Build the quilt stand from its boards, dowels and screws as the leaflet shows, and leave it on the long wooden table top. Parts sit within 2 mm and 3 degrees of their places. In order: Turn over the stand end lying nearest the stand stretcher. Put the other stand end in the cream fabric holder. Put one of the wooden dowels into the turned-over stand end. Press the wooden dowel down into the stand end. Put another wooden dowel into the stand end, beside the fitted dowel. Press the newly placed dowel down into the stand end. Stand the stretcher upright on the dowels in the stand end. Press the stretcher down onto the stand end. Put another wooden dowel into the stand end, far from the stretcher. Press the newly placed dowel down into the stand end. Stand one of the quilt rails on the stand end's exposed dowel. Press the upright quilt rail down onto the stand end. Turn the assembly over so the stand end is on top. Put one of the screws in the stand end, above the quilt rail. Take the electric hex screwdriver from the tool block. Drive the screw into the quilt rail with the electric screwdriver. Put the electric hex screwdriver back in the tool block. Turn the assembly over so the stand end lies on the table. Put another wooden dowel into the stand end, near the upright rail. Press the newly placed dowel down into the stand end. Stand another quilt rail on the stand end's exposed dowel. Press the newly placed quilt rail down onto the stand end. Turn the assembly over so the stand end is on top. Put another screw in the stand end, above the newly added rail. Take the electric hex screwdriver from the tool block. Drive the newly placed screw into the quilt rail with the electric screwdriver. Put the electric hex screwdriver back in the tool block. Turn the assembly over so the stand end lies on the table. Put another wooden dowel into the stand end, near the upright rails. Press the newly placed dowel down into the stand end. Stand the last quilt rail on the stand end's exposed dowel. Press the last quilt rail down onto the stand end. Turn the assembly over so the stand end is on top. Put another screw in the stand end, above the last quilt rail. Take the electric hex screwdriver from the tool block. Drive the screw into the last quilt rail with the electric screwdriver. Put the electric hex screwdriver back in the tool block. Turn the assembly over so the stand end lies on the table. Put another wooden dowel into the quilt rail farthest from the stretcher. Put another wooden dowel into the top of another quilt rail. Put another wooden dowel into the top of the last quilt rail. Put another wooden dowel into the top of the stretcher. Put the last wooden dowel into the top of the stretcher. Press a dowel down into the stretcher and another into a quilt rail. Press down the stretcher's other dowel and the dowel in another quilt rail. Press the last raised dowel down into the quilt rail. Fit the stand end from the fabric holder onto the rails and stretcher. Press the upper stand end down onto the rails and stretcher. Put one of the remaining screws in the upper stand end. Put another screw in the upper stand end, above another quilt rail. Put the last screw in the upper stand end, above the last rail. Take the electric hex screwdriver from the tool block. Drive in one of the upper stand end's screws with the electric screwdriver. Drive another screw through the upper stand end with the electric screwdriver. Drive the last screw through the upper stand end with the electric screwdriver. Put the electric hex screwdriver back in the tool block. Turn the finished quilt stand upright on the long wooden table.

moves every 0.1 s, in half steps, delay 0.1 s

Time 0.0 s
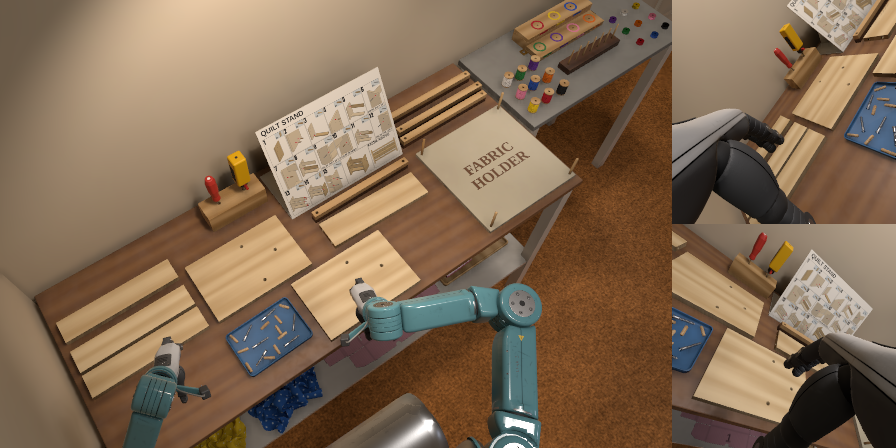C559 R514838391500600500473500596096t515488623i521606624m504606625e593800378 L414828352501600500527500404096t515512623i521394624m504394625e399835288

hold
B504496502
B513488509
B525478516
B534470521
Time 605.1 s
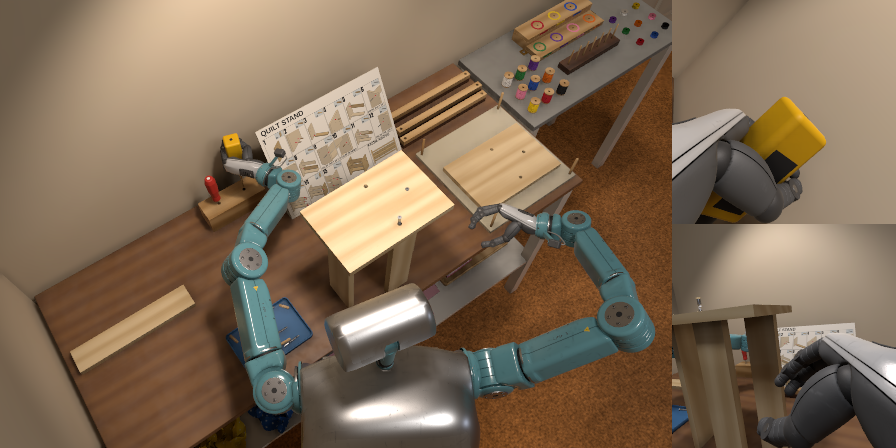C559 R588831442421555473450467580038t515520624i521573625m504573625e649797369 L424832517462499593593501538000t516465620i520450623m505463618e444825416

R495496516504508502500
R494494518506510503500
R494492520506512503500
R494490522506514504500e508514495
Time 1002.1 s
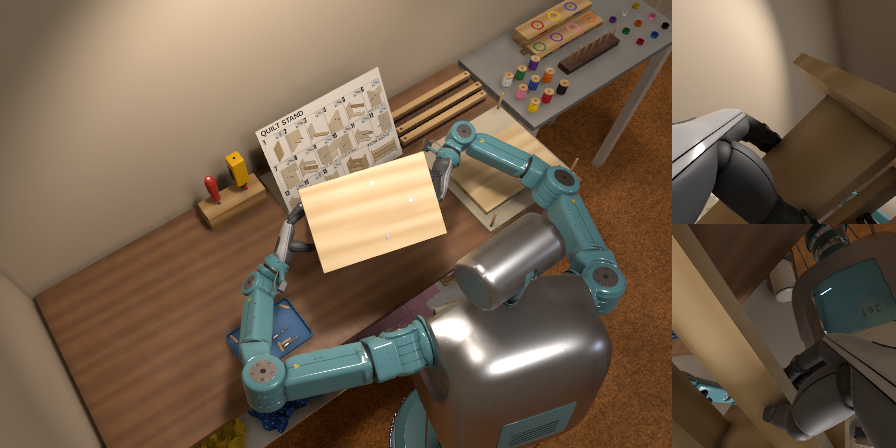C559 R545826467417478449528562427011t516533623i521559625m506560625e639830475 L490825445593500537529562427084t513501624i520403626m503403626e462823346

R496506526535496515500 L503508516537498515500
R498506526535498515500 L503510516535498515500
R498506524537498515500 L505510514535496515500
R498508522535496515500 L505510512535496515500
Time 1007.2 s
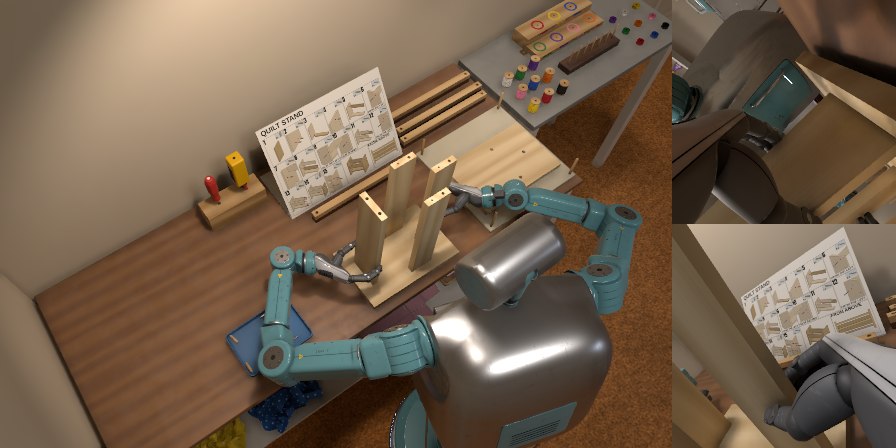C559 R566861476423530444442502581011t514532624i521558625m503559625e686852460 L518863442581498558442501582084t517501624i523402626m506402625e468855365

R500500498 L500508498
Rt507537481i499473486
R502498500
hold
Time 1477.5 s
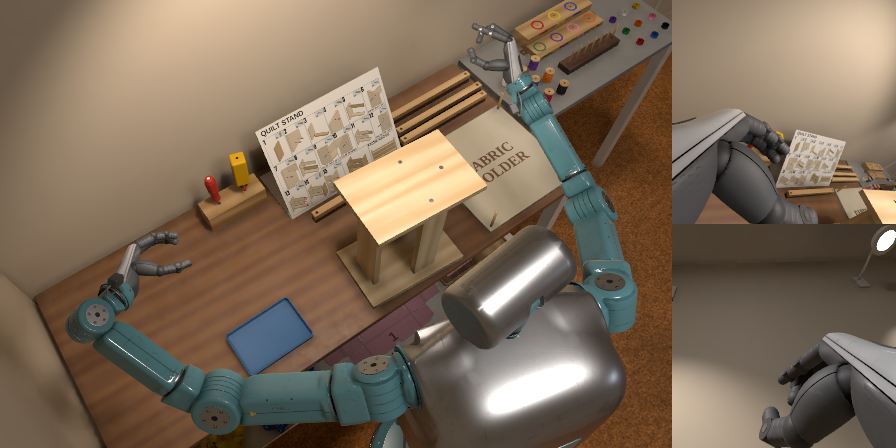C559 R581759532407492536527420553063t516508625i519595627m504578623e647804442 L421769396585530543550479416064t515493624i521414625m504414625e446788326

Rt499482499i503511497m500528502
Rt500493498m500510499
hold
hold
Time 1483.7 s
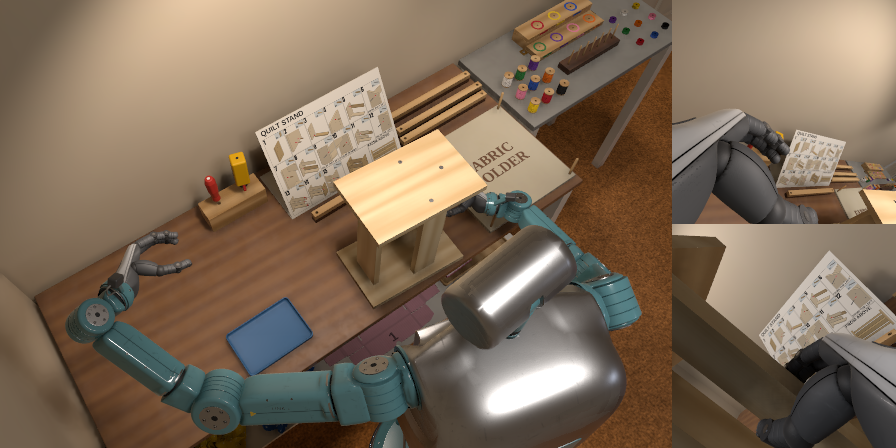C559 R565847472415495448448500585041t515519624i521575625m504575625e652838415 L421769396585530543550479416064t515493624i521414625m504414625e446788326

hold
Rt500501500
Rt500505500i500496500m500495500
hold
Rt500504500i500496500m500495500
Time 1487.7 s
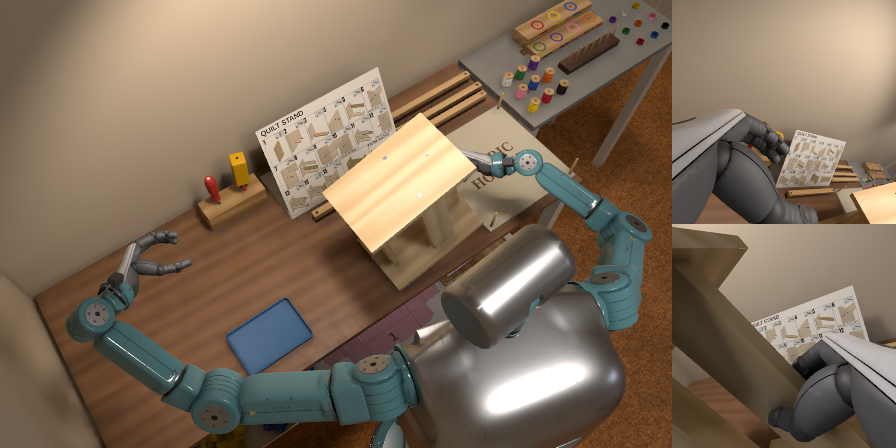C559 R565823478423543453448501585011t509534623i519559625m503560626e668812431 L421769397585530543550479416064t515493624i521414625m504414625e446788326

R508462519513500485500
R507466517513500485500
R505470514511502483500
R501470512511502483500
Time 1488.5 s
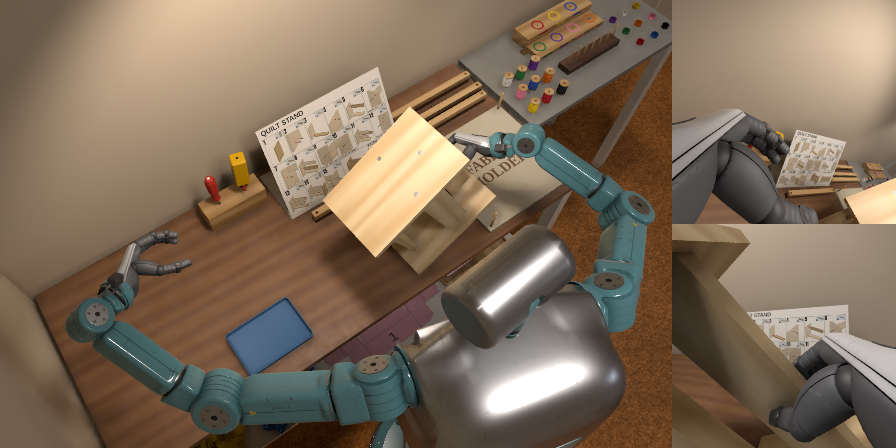C559 R566816482435564460448501585011t509534623i519559625m504561626e666802437 L421769397585530543550479416064t515493624i521414625m504414625e446788326

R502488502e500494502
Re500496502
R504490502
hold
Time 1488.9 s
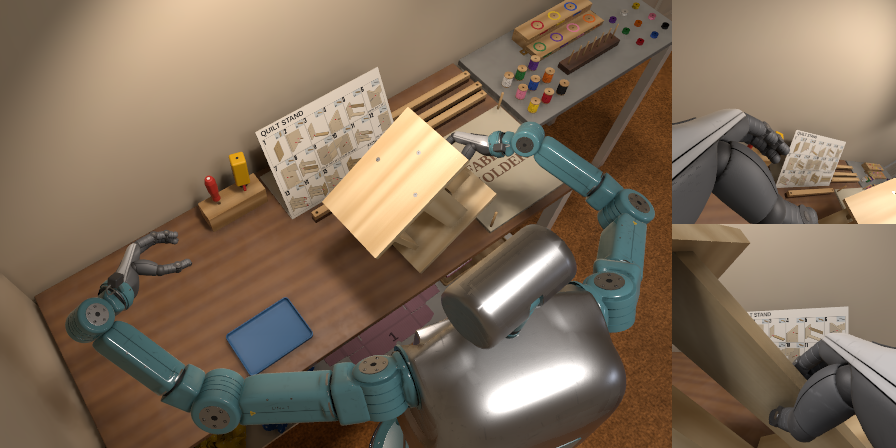C559 R565816482435565460448501585011t509534623i519559625m504561626e665801437 L421769397585530543550479416064t515493624i521414625m504414625e446788326

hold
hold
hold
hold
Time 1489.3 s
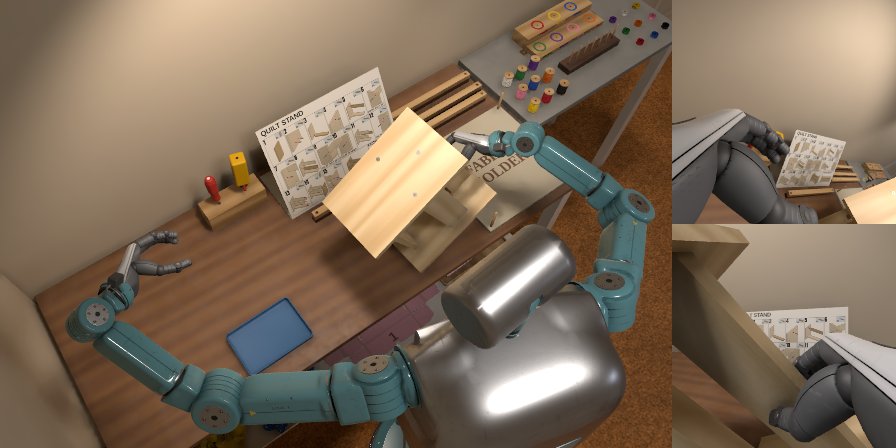C559 R565816483435565460448500585011t509534623i519559625m504561626e665801437 L421769397585530543550479416064t515493624i521414625m504414625e446788326

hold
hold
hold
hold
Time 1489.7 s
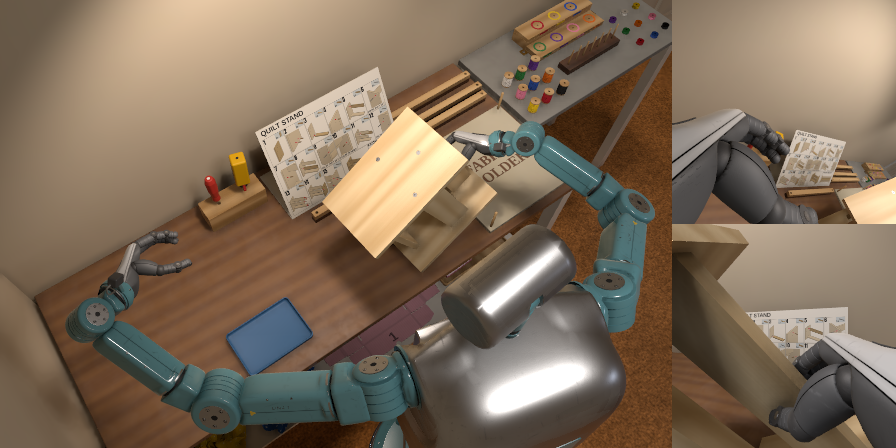C559 R565816483435565460448500585011t509534623i519559625m504561626e665801437 L421769397585530543550479416064t515493624i521414625m504414625e446788326

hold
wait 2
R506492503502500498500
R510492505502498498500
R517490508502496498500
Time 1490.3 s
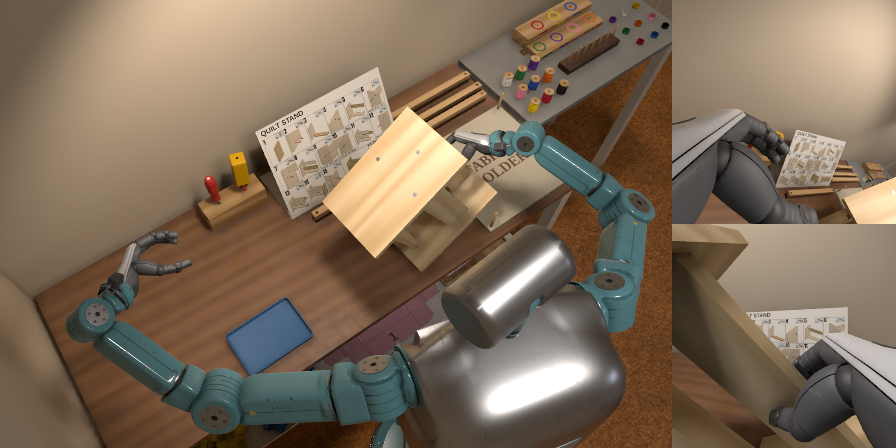C559 R566816483436566460448500585011t509534623i519559625m504561626e665801437 L421769397585530543550479416064t515493624i521414625m504414625e446788326

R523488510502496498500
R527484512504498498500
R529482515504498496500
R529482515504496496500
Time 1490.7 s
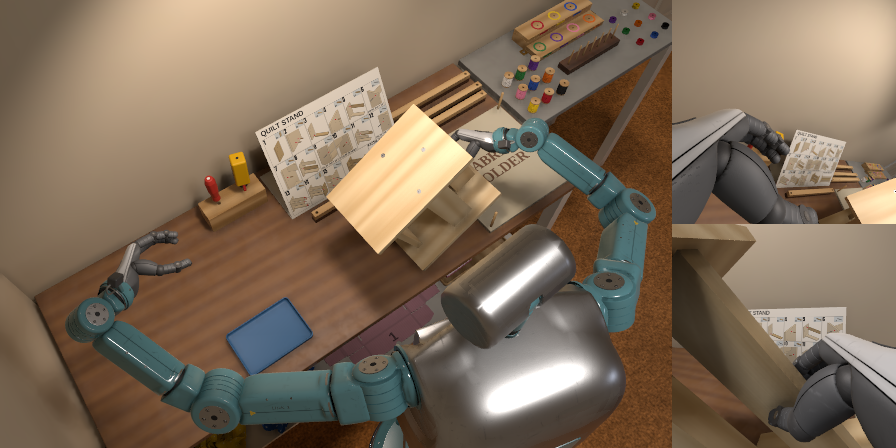C559 R570815485438567460446500584011t510534623i519559625m504561626e666800437 L421769397585530543550479416064t515493624i521414625m504414625e446788326

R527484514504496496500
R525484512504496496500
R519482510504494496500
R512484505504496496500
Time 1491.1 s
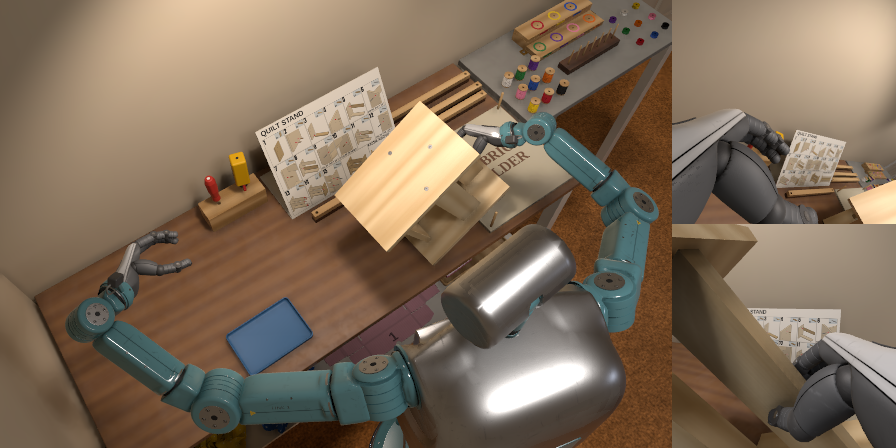C559 R574815487441570459443500582011t510533623i519559625m504560626e667799437 L421769397585530543550479416064t515493624i521414625m504414625e446788326

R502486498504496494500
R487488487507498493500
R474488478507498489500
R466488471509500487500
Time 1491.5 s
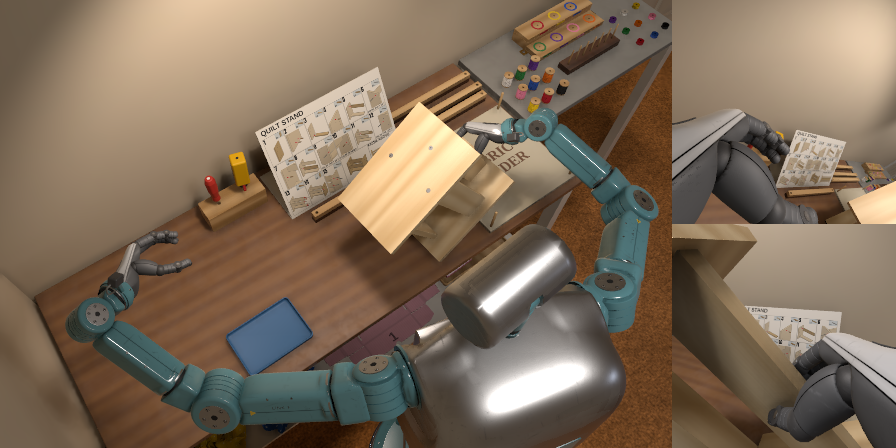C559 R573813486444573461442499581011t510533623i519559625m504560626e665798438 L421769397585530543550479416064t515493624i521414625m504414625e446788326

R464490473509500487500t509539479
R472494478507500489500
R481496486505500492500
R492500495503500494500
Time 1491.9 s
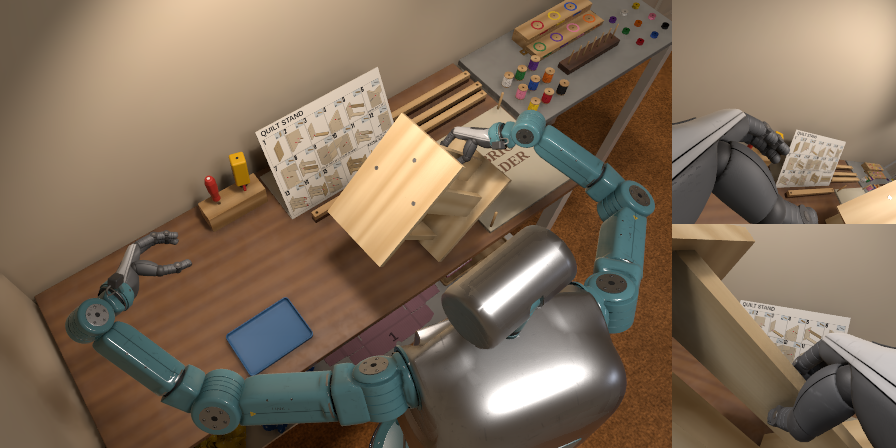C559 R567812481450580465442499581011t510533623i519559625m504560626e663796440 L421769396585530543550479416064t515493624i521414625m504414625e446788326

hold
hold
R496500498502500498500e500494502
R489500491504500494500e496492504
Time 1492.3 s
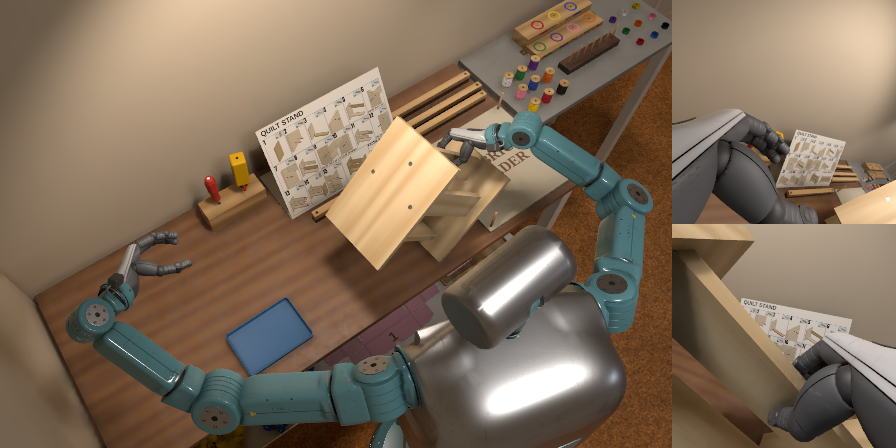C559 R566811481452581466442499581011t510533623i519559625m504560626e662795440 L421769396585530543550479416064t515493624i521414625m504414625e446788326

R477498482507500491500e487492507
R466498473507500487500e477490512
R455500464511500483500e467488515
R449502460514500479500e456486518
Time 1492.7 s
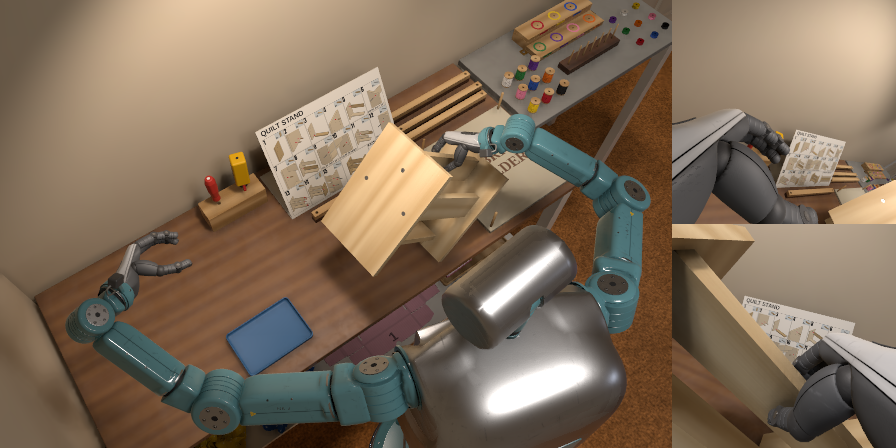C559 R560811476457585470442499581011t510533623i519559625m504560626e658793443 L421769396585530543550479416064t515493624i521414625m504414625e446788326

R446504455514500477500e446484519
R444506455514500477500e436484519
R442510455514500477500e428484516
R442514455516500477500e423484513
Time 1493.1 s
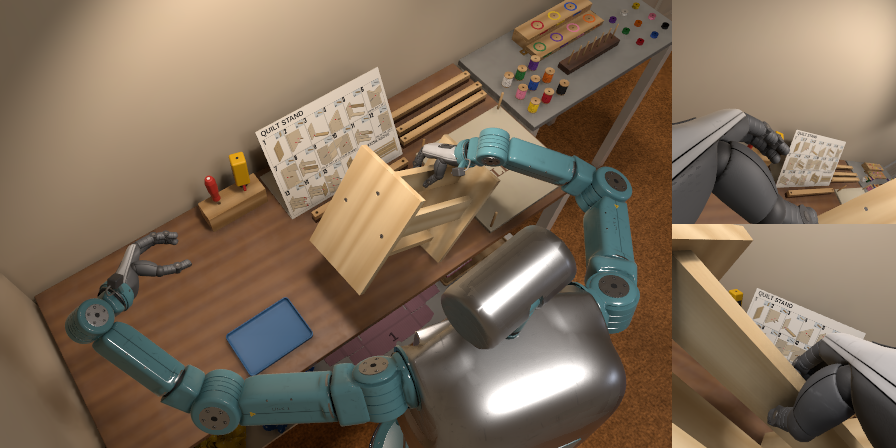C559 R548812466470593480441499581011t510533623i519559625m504560626e645790446 L421769396585530543550479416064t515493624i521414625m504414625e446788326

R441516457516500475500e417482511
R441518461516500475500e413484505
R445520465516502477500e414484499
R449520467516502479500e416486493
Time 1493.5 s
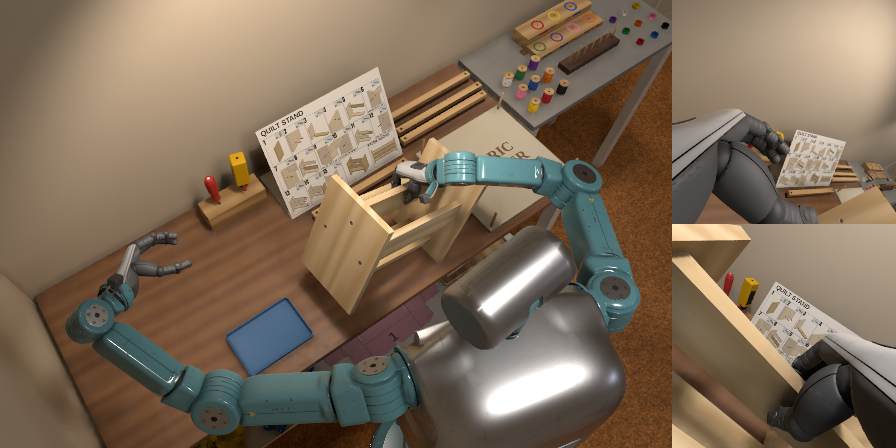C559 R536816456486598490441499580011t510533623i519559625m504560626e627787447 L421769396585530543550479416064t515493624i521414625m504414625e446788326

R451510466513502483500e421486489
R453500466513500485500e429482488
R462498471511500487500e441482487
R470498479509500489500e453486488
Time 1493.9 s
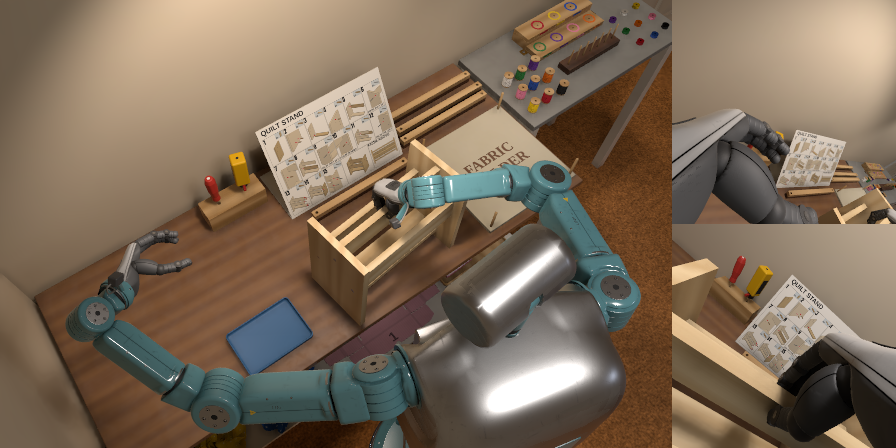C559 R527822451498600500441499581011t510533623i519558624m504561626e612785445 L421769397585530543550479416064t515493624i521414625m504414625e446788327

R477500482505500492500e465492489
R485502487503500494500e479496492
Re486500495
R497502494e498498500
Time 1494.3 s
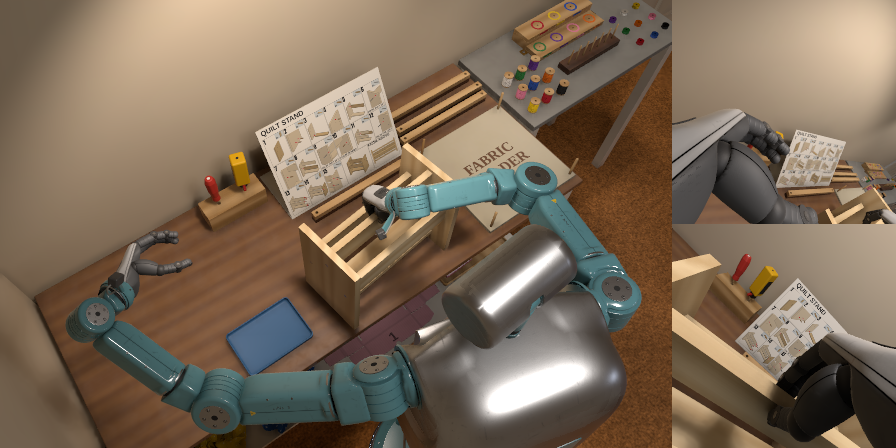C559 R523822448502600504441498581011t510533623i519558624m504561626e607784443 L421768397585530543550479416064t515493624i521414625m504414625e446788326

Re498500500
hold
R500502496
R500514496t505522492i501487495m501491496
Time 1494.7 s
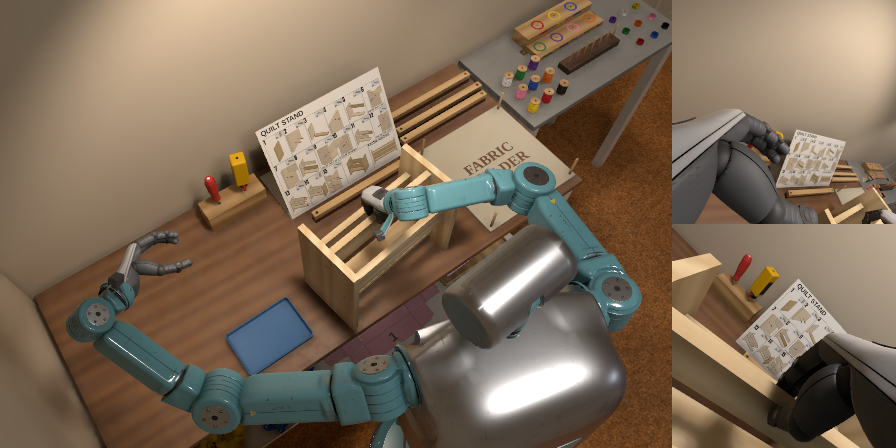C559 R523822448502600504441498581011t510533623i519558624m504561626e607784443 L421768397585530543550479416064t515493624i521414625m504414625e446788326

R500510498t500499500i500499500m500499500
R500504498i500501500m500501500
R500502500t500499500i499502500m500502500
R502502500t501499500i499502500m500502500
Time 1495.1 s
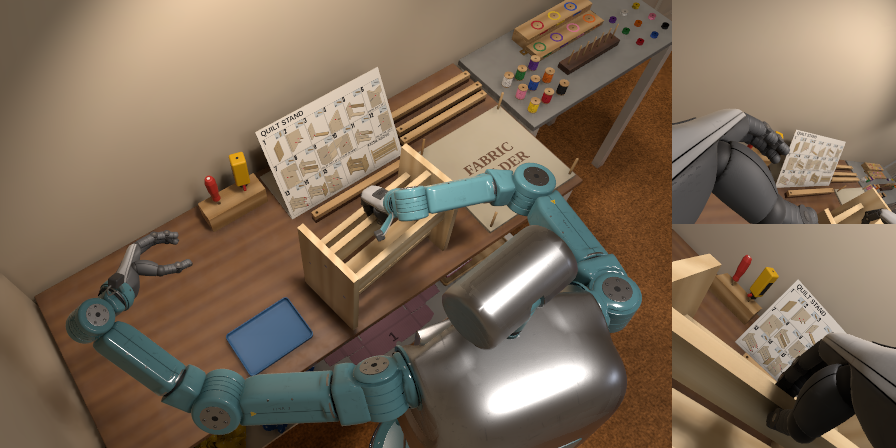C559 R522822448502600504441498581016t509530624i519560625m504562627e607784443 L421769396585530543550479416064t515493624i521414625m504414625e446788326

Ri500503500m500503500
R502500500t503493500i500509500m500508499e504490502
R502496500t503488500i501514500m500512498e498490500
R502484500t503488501i502514501m500512499e498490500
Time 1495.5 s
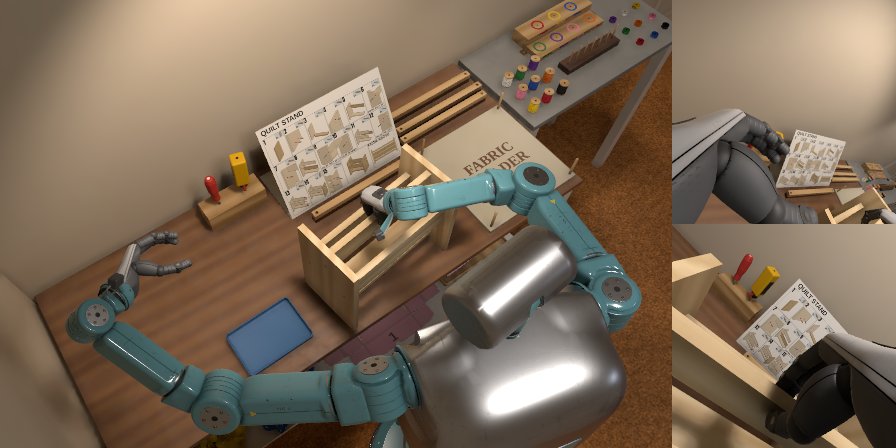C559 R522822448503600503441499581025t512526624i519566625m504568626e607783443 L421769396585530543550479416064t515493624i521414625m504414625e446788326

R500468500t502493501i502508501e498482500
R502448500t502497500m500503500
R504426498
R518422498
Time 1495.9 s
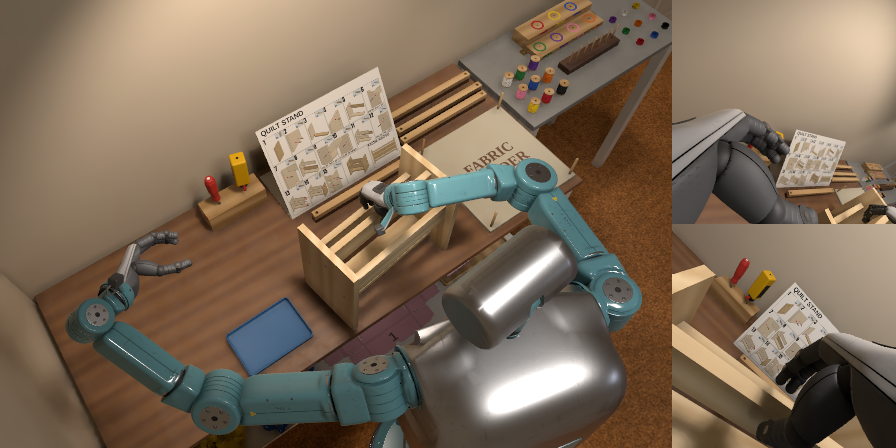C559 R523813448503600503441499581045t514517624i521577626m504577625e606777443 L421769396585530543550479416064t515493624i521414625m504414625e446788326

R545430496
R571444496
R591454494
R601462493e585484517
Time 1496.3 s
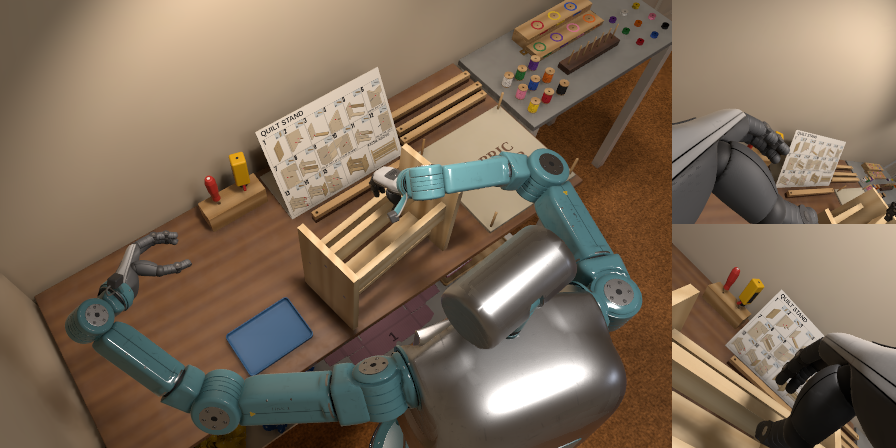C559 R536798447503600504441499581045t515517624i521577626m504577625e616772446 L421769396585530543550479416064t515493624i521414625m504414625e446788326

R603464493500500498500e595470512
R595468494e590460504
R581472493
R563480495
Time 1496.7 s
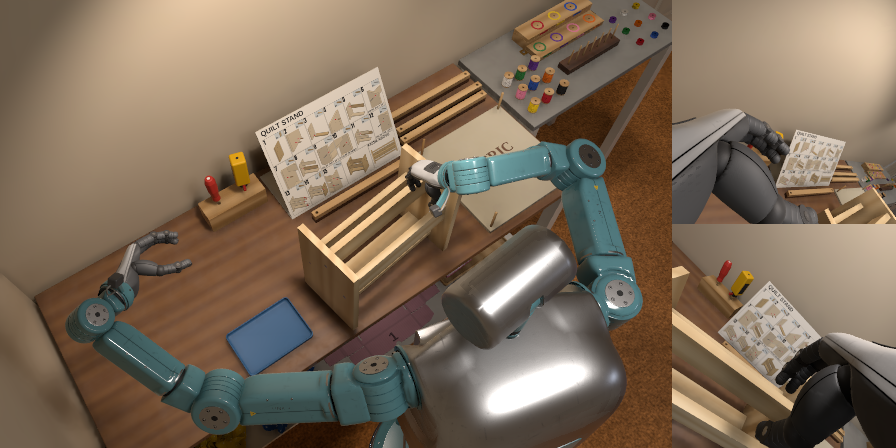C559 R554792446503600504441498581045t515517624i521577626m504577625e634766448 L421768396585530543550479416064t515493624i521414625m504414625e446788326

R542486498
R522492498
R508496499
hold
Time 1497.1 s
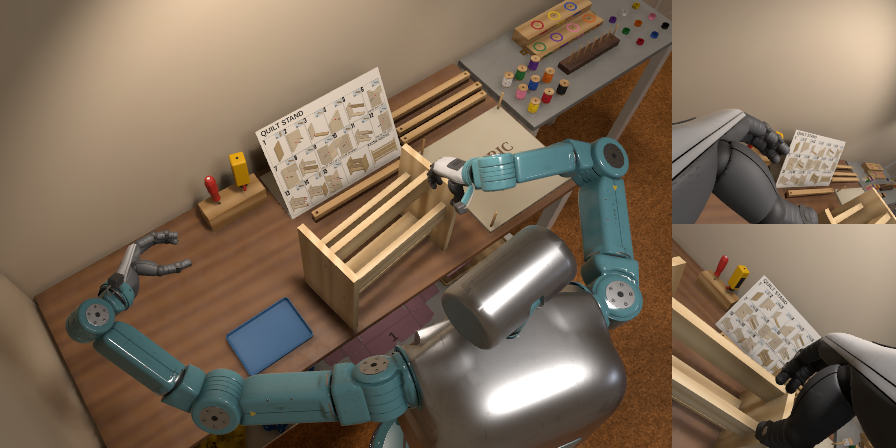C559 R562789445503600504441499581045t515517624i521577626m504577625e640766447 L421768396585530543550479416064t515493624i521414625m504414625e446788326

hold
hold
hold
hold
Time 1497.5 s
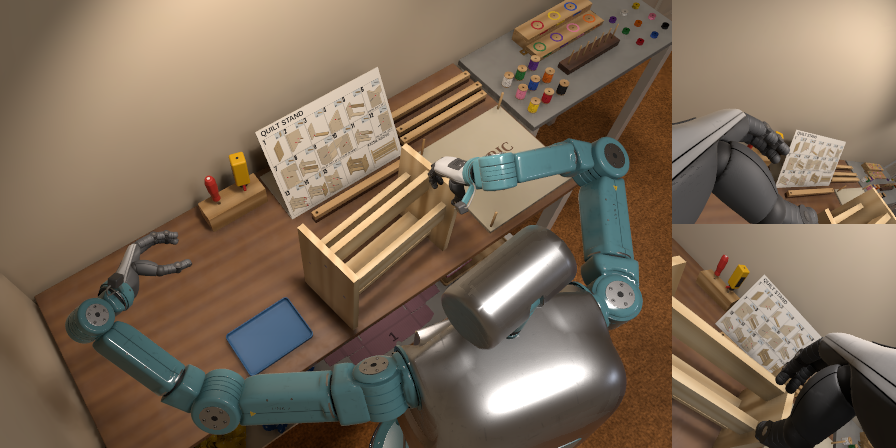C559 R562789445503600504441499581045t515517624i521577626m504577625e640766447 L421769396585530543550479416064t515493624i521414625m504414625e446788326

hold
hold
hold
hold
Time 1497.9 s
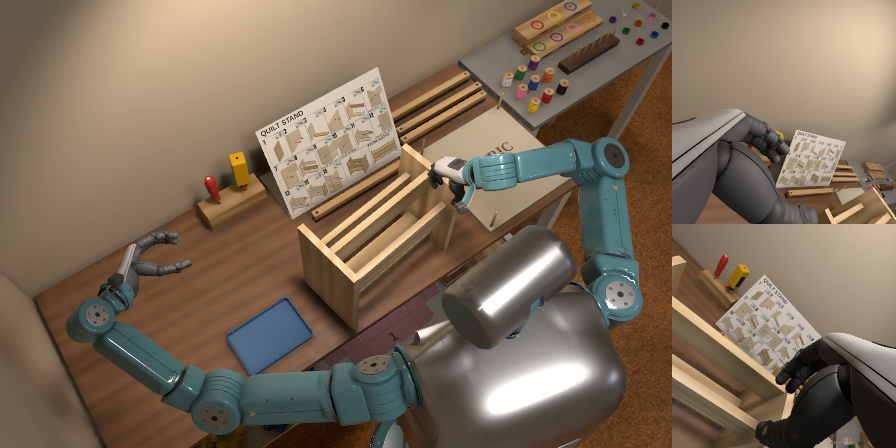C559 R562789445503600504441499581045t515517624i521577626m504577625e640766447 L421769396585530543550479416064t515493624i521414625m504414625e446788326

done
